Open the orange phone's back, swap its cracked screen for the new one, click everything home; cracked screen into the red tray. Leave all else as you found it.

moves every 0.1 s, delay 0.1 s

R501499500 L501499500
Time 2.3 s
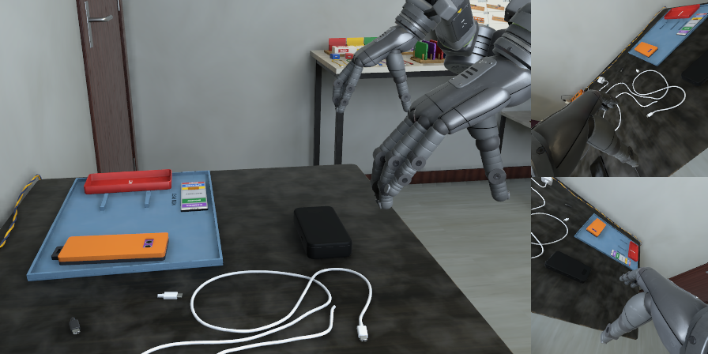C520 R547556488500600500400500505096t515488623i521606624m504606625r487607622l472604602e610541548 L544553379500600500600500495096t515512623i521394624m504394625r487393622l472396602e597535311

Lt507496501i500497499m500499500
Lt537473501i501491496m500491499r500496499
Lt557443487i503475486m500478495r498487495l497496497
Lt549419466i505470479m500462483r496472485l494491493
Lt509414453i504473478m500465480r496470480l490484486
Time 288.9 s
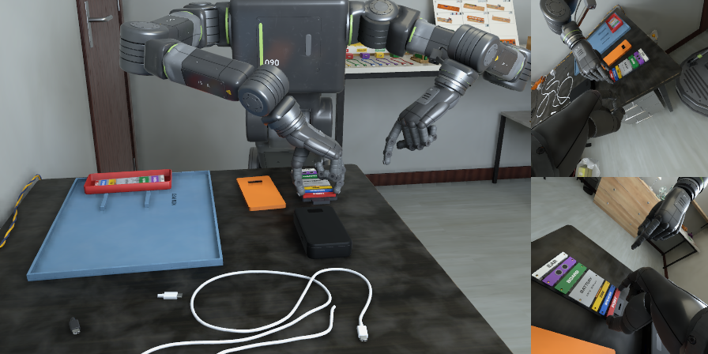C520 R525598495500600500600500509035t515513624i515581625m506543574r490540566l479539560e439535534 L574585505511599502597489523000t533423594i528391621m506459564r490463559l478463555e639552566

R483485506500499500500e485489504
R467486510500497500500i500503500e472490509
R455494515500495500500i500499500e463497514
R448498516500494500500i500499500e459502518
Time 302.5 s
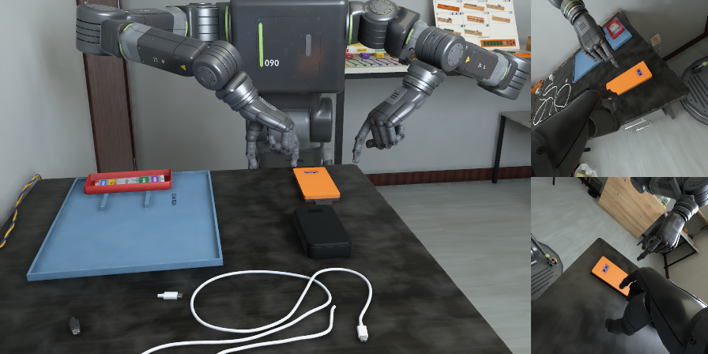C520 R503589510500600500600500509043t515507624i515586625m507543574r490541566l478539560e414527544 L562586509510599502596490526000t533423594i529390621m506459564r490463559l478463555e635556561

hold
L500499501500500500500
hold
hold
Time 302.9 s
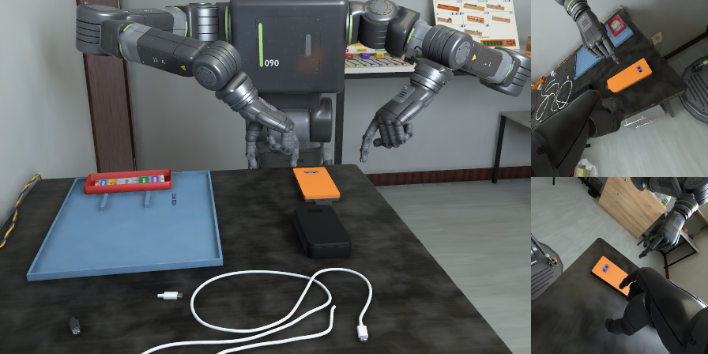C520 R503589510500600500600500509043t515507624i515586625m507543574r490541566l478539560e414527544 L564585509511599503596489527000t533423594i529390621m506459564r490463559l478463555e636555563

R513502503t500503500i500498500 L499500501
R527505505t500509500i500492500m500500499r500500499l501500499
R540508507t500503500i500497500m499500500r500499500l501500500
R544508507t500499500i500501500m500500501e532500483
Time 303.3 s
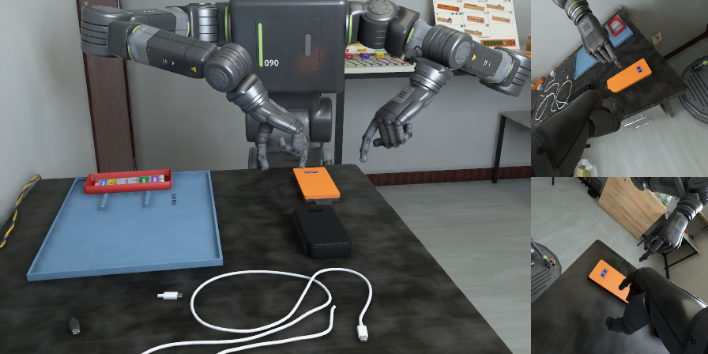C520 R510591511500600500600500509035t515512624i515582625m507544573r490541565l479539559e418528542 L564585509511599503596489527000t533423594i529390621m506459564r490463559l478463555e636555563

R538507507m500500501r500500501e529499486
R527504506e522499490
R514502503e512501495 Le500497499
R505500501
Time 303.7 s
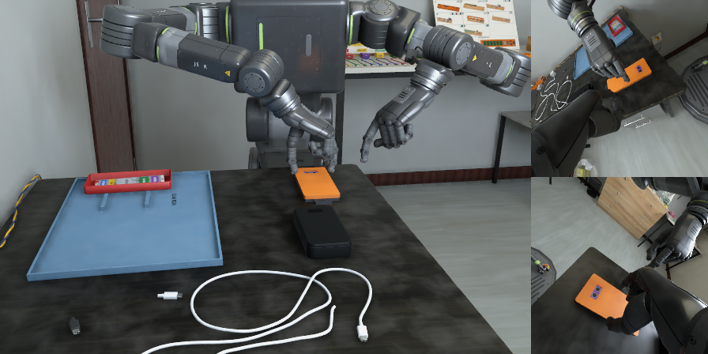C520 R524594514500600500600500509039t515510624i515584625m506543574r490540566l479539560e429528537 L564586509511599503596489527000t533423594i529390621m506459564r490463559l478463555e636555563

hold
hold
hold
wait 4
R500499503
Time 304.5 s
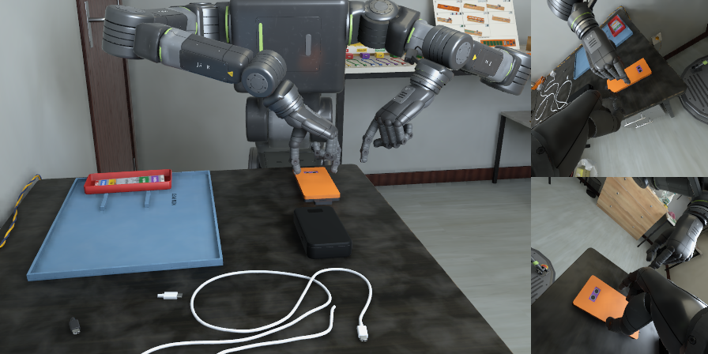C520 R525594514500600500600500509039t515510624i515584625m506543574r490540566l479539560e431528536 L564586509511599503596489527000t533423594i529390621m506459564r490463559l478463555e637554563

hold
hold
hold
R500504501500501499500
R500509501
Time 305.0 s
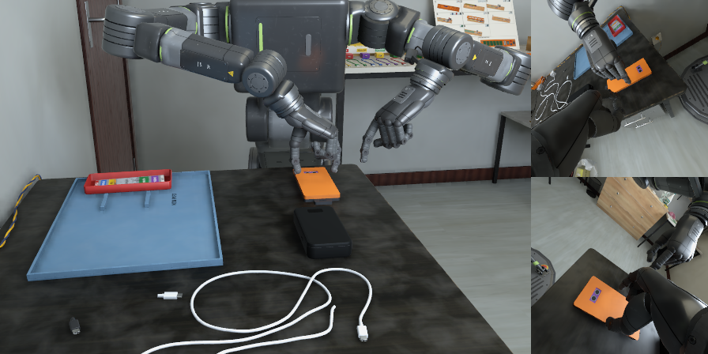C520 R525594514500600500600500509039t515510624i515584625m506543574r490540566l479539560e431528536 L564586509511599503596489527000t533423594i529390621m506459564r490463559l478463555e637554563

R500510501
R500507500
R500504501
hold
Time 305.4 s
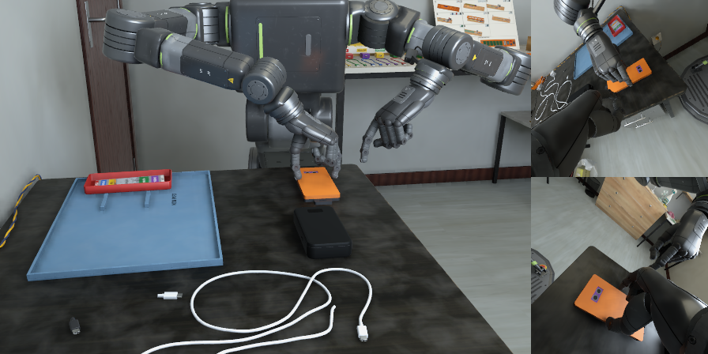C520 R525597514501600500600499508039t515510624i515584625m506543574r490540566l479539560e431530536 L564586509511599503596489527000t533423594i529390621m506459564r490463559l478463555e637554563

hold
Rt500504501i500497500
Rt500506500i500492500
Rt500506500i500495500
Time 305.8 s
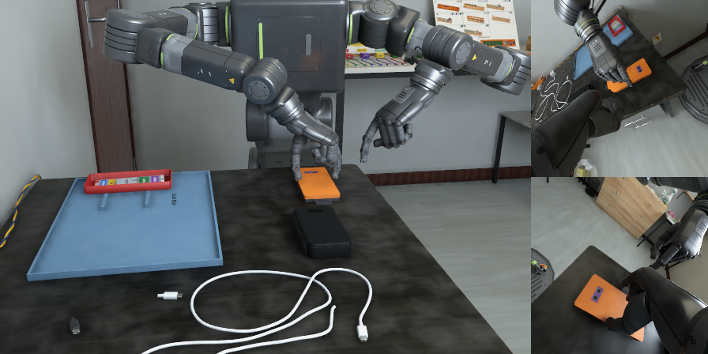C520 R525597514500600500600500508038t515510624i515583625m506543574r490540566l479539560e431530536 L564586509511599503596489527000t533423594i529390621m506459564r490463559l478463555e637554563

Rt500505500i500499500
Ri500501500
hold
Ri500495500
Rt501516499i502484498m500500497r500500497l500501498
Rt502527496i503474495l500500497
Rt502531494i503473493m500500497r500500497
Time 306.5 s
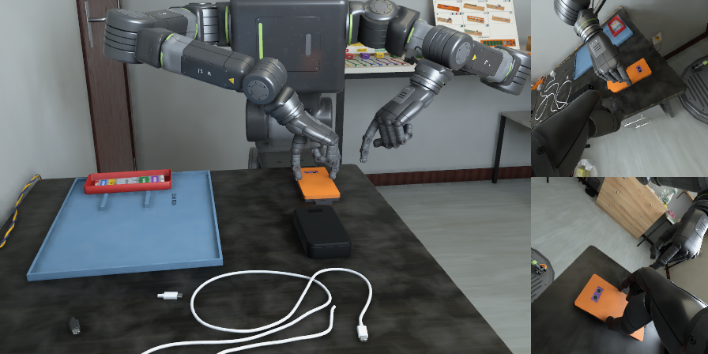C520 R525597514500600500600500508034t515511624i515577625m506544574r490540566l479539559e431530536 L564586509511599503596489527000t533423594i529390621m506459564r490463559l478463555e637554563

Rm500500497r500500497l501500498
Rm500500497r500500497l501501498
Rm500500497r500500497l501501498
Rm500500497r500500497l500500498
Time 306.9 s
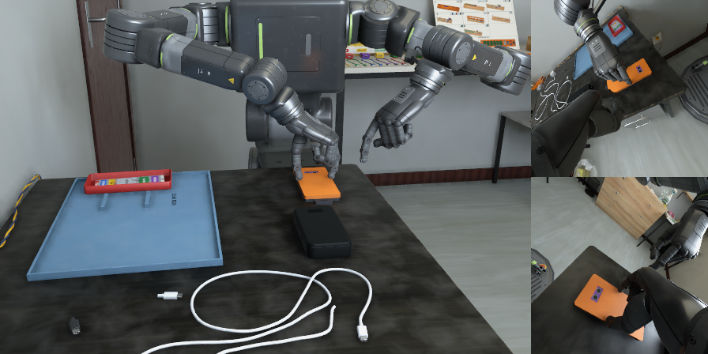C520 R525597514501600500600499508034t515511625i515577625m506544569r490540561l479540555e431530536 L564586509511599503596489527000t533423594i529390621m506459564r490463559l478463555e637554563

hold
Rm500500497r500501497l500500498
hold
hold
R499497502m500501498r499501499l500501499
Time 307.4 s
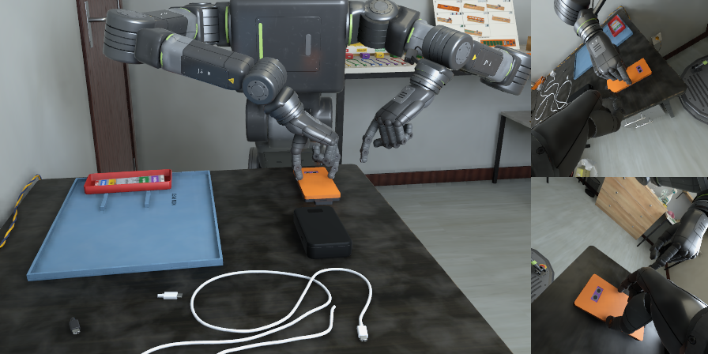C520 R525597514501600500600499508034t515511625i515577625m506544565r491541557l479540552e431530536 L564586509511599503596489527000t533423594i529390621m506459564r490463559l478463555e637554563

R499491502
R499482501
R497476499499501500500r500501499l500501499e497485502
R487479491499507500500e490485505
